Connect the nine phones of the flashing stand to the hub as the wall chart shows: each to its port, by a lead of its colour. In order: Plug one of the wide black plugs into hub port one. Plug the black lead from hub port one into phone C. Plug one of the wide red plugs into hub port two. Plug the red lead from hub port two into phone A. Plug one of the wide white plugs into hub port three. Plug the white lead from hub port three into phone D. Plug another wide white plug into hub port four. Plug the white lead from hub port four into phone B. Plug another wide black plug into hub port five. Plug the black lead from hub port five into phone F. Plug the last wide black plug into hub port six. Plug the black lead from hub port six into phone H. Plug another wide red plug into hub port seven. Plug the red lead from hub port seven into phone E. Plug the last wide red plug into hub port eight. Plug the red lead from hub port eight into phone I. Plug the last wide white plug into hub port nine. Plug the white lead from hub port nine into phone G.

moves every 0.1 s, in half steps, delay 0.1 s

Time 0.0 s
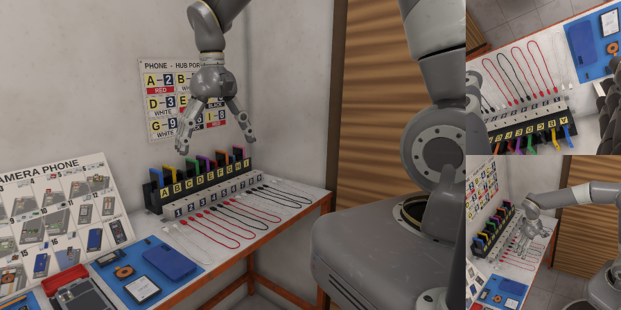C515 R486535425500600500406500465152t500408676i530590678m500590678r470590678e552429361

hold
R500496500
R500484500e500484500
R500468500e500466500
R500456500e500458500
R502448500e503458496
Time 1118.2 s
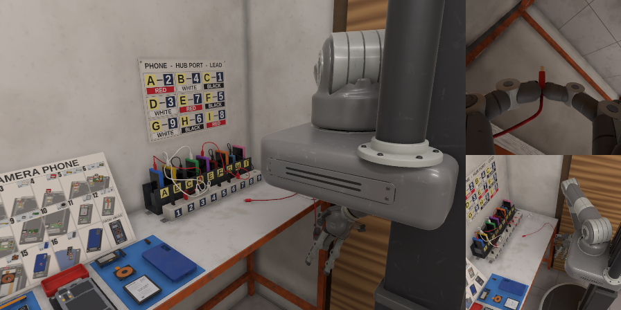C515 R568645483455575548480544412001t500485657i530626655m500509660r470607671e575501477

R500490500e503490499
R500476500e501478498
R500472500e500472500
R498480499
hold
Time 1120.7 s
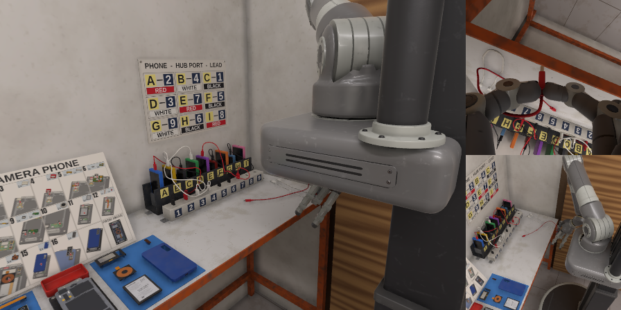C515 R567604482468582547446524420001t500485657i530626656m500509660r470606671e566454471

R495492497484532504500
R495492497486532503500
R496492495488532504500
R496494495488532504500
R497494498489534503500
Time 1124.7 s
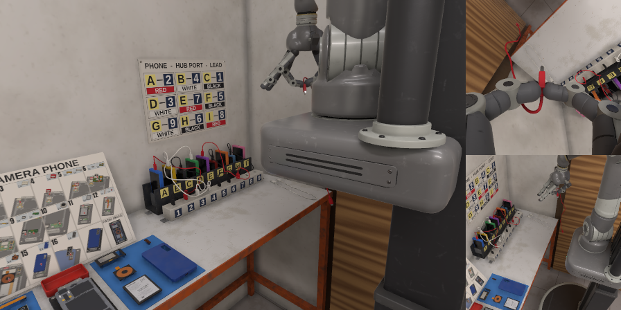C515 R554508481501599511400500502001t500485657i530626656m500509660r470606671e550394385

R473472533502492501500
R462484545504490500500
R456502553506490501500
R452514560507490500500
R450522563509488501500
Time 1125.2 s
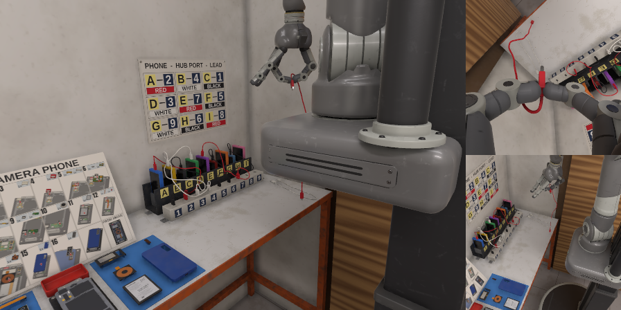C515 R545505492499599514400500494001t500485657i530626656m500509660r470606671e552394392

R453532563511488502500
R459542560513490501500
R470556557515494502500
R477570554517496503500e514518562
R482580552517496503500
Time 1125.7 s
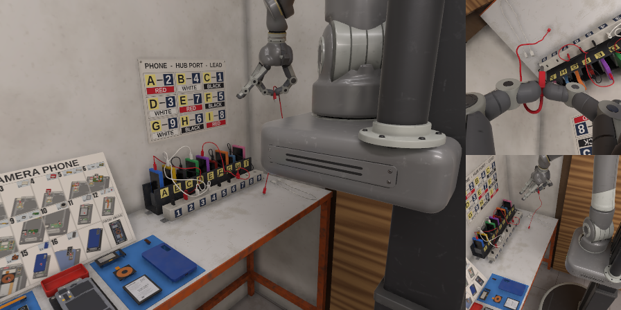C515 R533518509497597524401500486001t500485657i530626656m500509660r470606671e553398409

R486586550519498504500
R485590549519498504500
R487588548519496504500
R489582545519492504500
R491578541516486505500
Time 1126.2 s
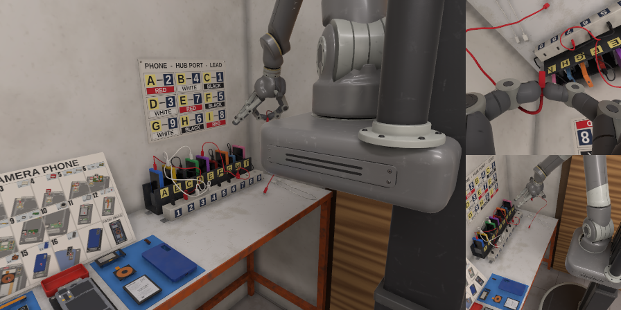C515 R529542524493592538401500483001t500485657i530626656m500509660r470606671e554406429

R494570536512480507500
R498564531508474510500
R499560529508468510500
R499558529510466511500
R497556528509466512500
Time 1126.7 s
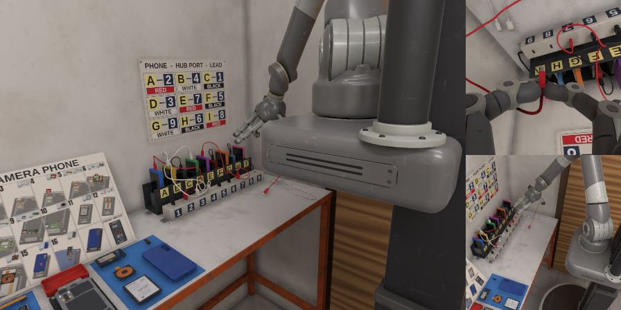C515 R527560533477588542408495460001t500485657i530626656m500509660r470606671e565420447

R498554527509466512500
R499550525512470512500
R499542521510476511500
R499528513508482507500
R501516510506488506500
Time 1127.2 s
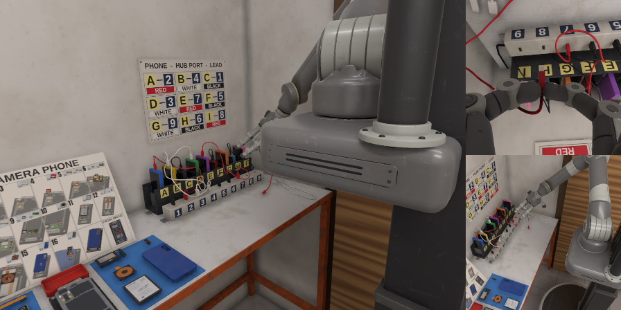C515 R525574540458582540423492436001t500485657i530626656m500509660r470606671e593444457

R500508504
hold
hold
hold
hold
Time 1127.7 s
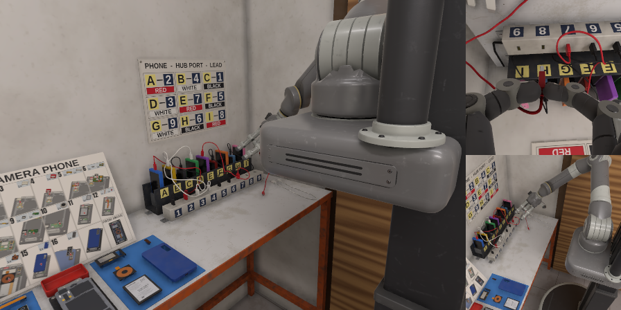C515 R525575541455580539426491433001t500485657i530626656m500509660r470606671e600451457

hold
hold
hold
hold
hold
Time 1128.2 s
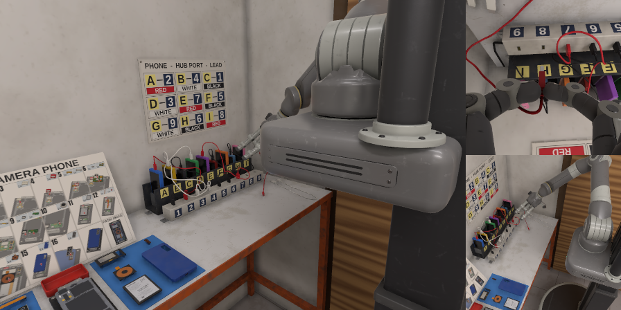C515 R525575541455580539426491433001t500485657i530626656m500509660r470606671e600451457

hold
hold
hold
hold
hold
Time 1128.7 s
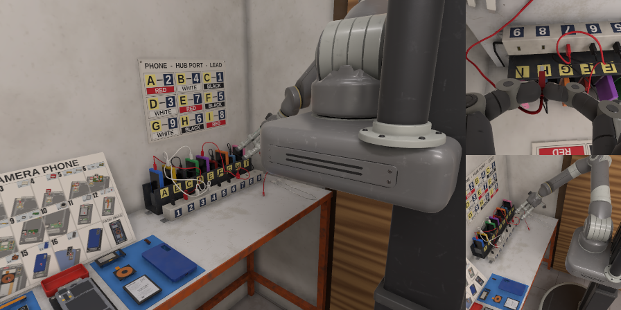C515 R525575541455580539426491433001t500485657i530626656m500509660r470606671e600451457

hold
hold
R494508506
R486516512
R473528521
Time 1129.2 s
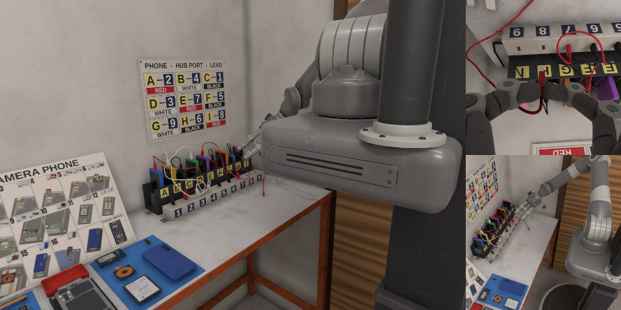C515 R524576542455580539426491433001t500485657i530626656m500509660r470606671e599452458

R466536529
R465540530
R466540529
R470536526
R474534524
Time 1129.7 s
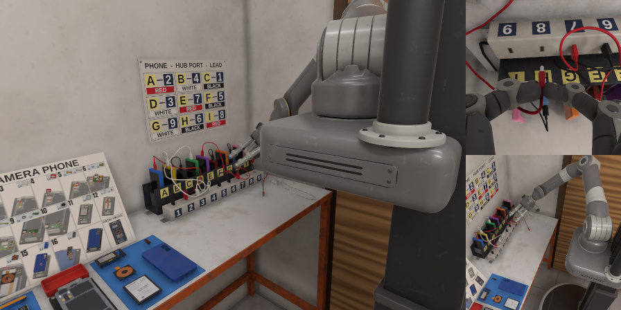C515 R515587550455580539426491433001t500485657i530626656m500509660r470606671e591461466

R479532520
R482530515
R486528512
R490524508
R495518504
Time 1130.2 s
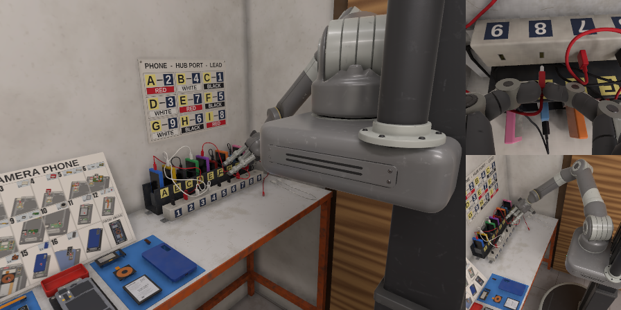C515 R510595554455580539426491433001t500485657i530626656m500509660r470606671e585470471

R496510502
hold
hold
hold
R500504500501500498500
R498508499
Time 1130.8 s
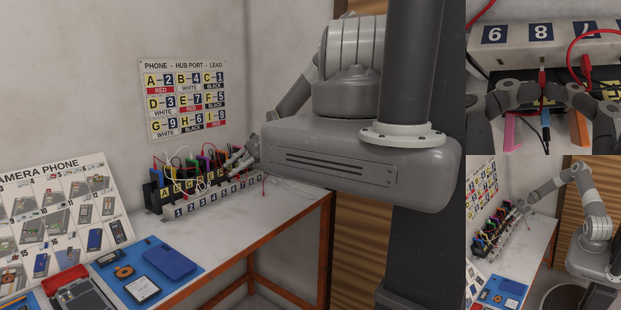C515 R509597555455580539426491433001t500485657i530626656m500509660r470606671e584473472

R498508499
R500508500
R500510500
R498510499
hold
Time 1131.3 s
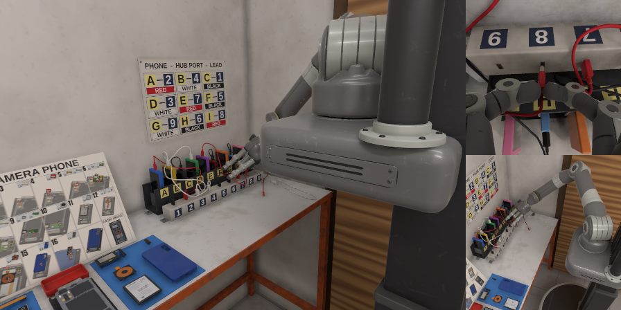C515 R509600555455580540426492433001t500485657i530626655m500509660r470606671e583474473

hold
R500504500
R501504498
R502502497
R502502497
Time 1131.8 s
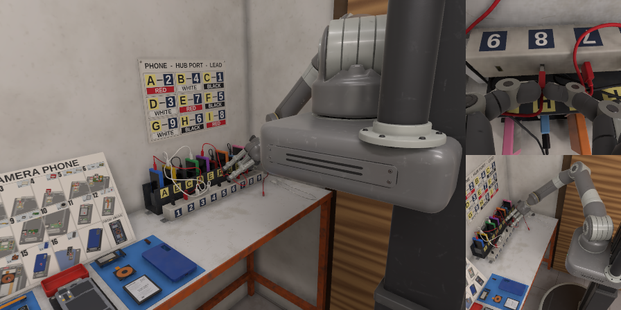C515 R509600555455580540426492433001t500485657i530626655m500509660r470606671e583474473

R502502497
R504504498
R504504498
R501504498
hold
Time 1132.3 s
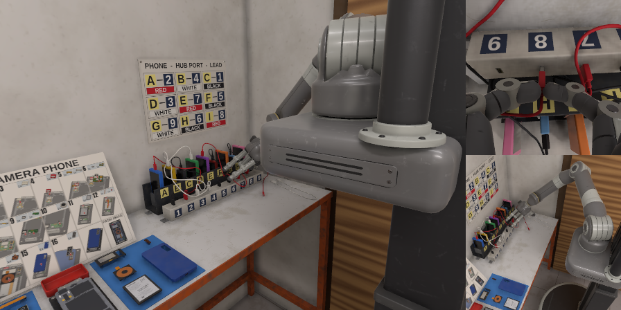C515 R510600554455580540426492433001t500485657i530626655m500509660r470606671e584474473

hold
R500506500
R500510500
R500512500
R500512500
R500514500
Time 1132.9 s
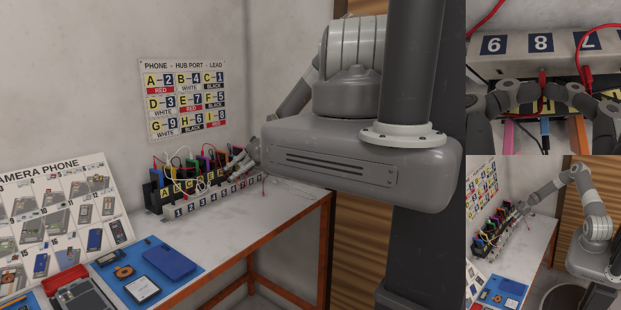C515 R510601554455580540426492433001t500485657i530626655m500510659r470606671e583474473

R500518500
R500520500
R500522500
R500522500498500499500
R498520499r500505496
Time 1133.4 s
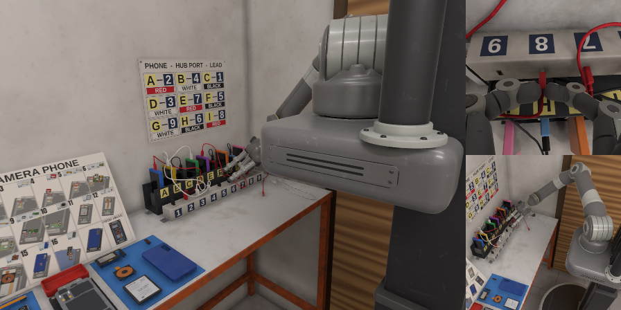C515 R510601554455580540426492433001t500485656i530626655m500510659r470606671e584475473

hold
hold
hold
Rr500505496
hold
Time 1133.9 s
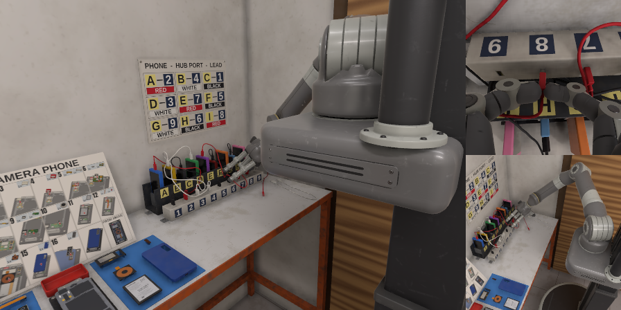C515 R510601554455580540426492433001t500485656i530626655m500510659r470606672e584476473

hold
hold
hold
hold
hold
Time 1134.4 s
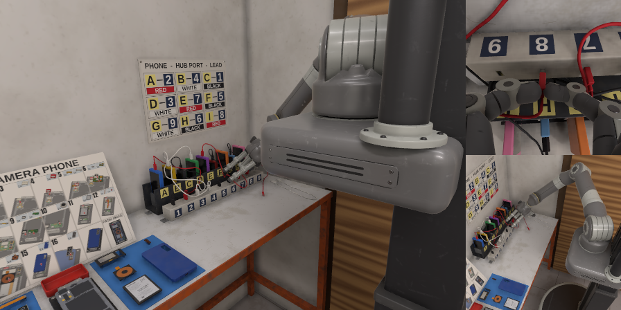C515 R510601554455580540426492433001t500485656i530626655m500510659r470605672e584476473

hold
hold
R498520499
R498522499
hold
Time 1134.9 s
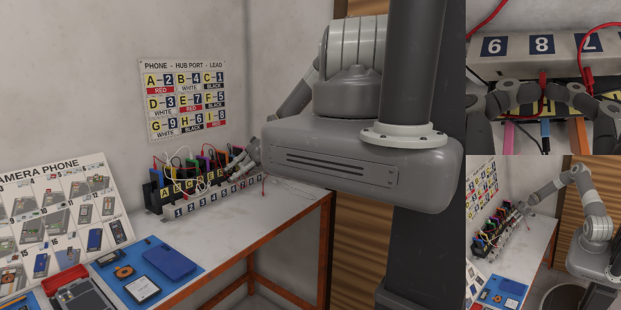C515 R510601554455580540426492433001t500485656i530626655m500510659r470605672e584476473

R498522499
hold
hold
hold
hold
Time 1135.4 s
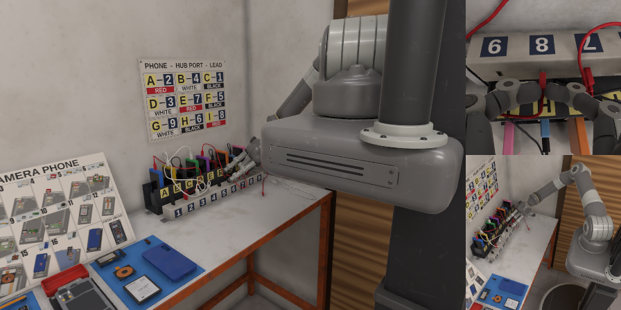C515 R510602554455580540426492433001t500485656i530626655m500510659r470605672e584476473

R498522499498498499500
R498522499498490499500
R498522499498486499500
R499520497500500500500
R498516499500514500500
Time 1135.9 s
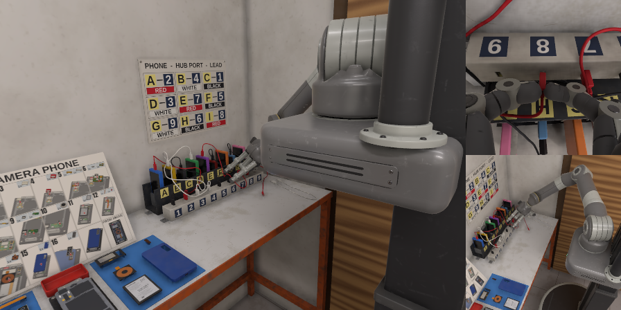C515 R510603554453580536431492428001t500485656i530626655m500510659r470605672e588481472

R497514498499520497500
R498514499498520499500
R498514499500506500500
R499514497500490500500
R501514498500490500500
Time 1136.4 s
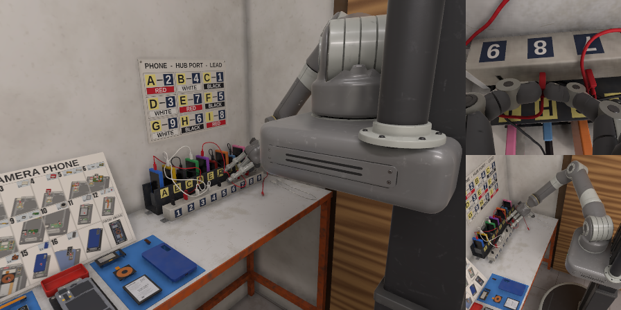C515 R510603554457580542423492436001t500485656i530626655m500510659r470605672e579473474

hold
hold
hold
hold
hold
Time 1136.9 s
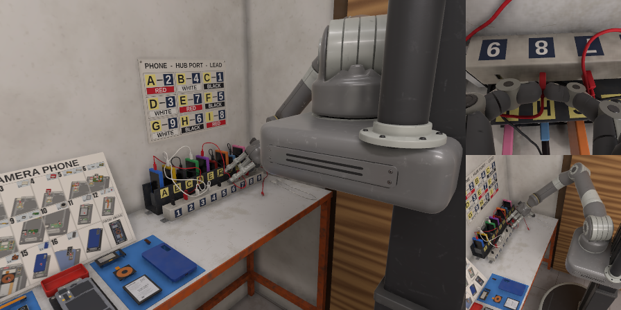C515 R510603554455580540426492433001t500486656i530626655m500510659r470605672e583476473

hold
hold
hold
hold
hold
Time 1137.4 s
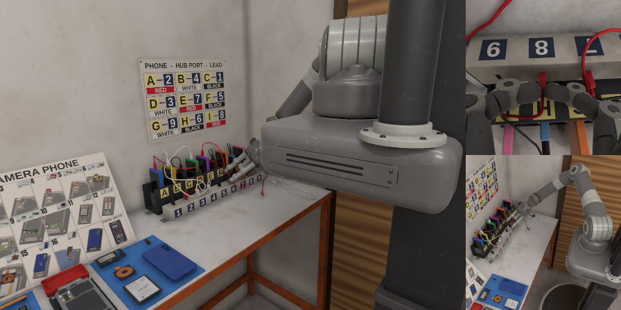C515 R510603554455580540426492433001t500486656i530626655m500510659r470605672e583476473

hold
hold
R501508498498500499500t500493502i500498501m500509501r500520484
R501504498t500492502m500511501
R500502500t500491502i500499501m500513501
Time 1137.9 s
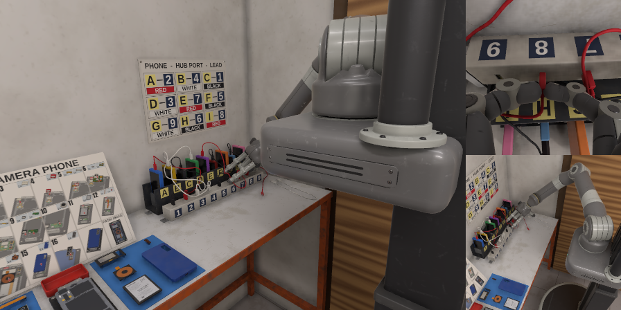C515 R510603554456581539426492433002t500485656i530626656m500510659r470607671e583476473

Rm500510502
Rt500499500m500507501r500509492
Rt500501500
Rm500503501r500505496
Rm500501501r500504496
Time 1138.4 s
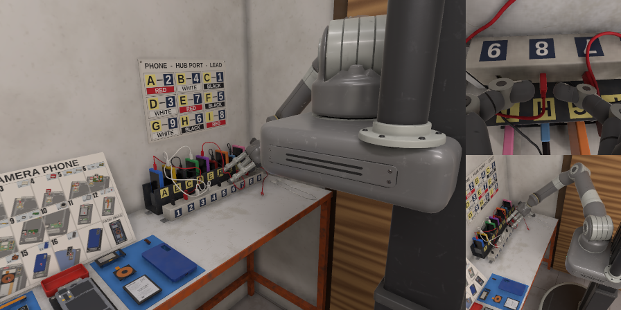C515 R510603554456581539426492433021t500478658i530625656m500522660r470622660e584476473

Rt500501500m500500501r500502498
Rm500499501r500501499
Rm500499501
Rt500499500m500500501
R502498497
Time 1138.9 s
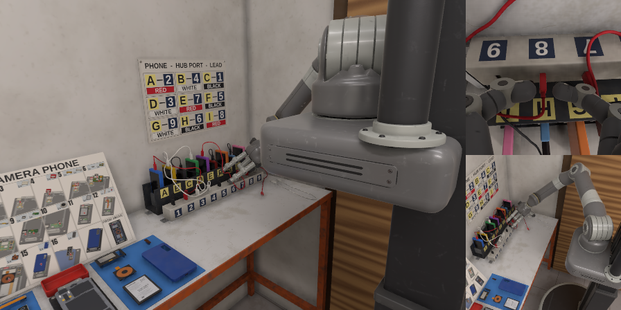C515 R510603554455581539426492433018t500479658i530625657m500521660r470625657e584476473

R507496492m500501500
R514490488t500499500
R520484482
R529476475
R534472471m500500499
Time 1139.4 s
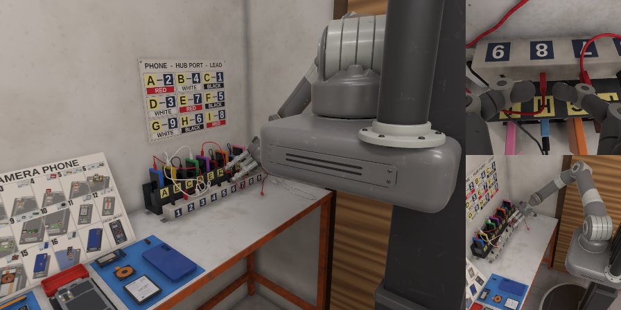C515 R513601551456581539426492433020t500478658i530625657m500521661r470625657e585472472

R534470471m500499500
R531474472m500499500
R522482478m500499500
R514488488
hold
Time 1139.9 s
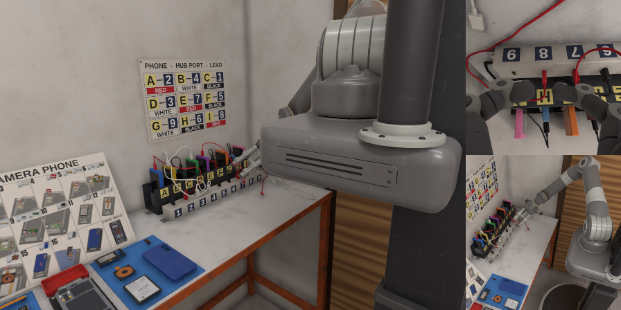C515 R521593544456581539426492433019t500478658i530625657m500520660r470625657e593463466

hold
hold
R503500502
R509500505
R514500511
